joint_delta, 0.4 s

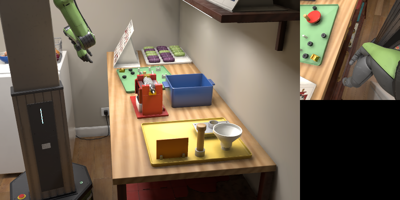R joints -20 23 118 -112 -145, 250 -377 115, 35 -61 -71, -83 16 -54, 27, tips 15 18 124, 15 76 125, 6 44 74, -10 40 66. Torso joints 922. Base. Camera -1900 53 763, 85 -34 -40, -37 -93 -1

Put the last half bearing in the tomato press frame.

R572522327506458501t500500500m500500500r500500500 B500500500
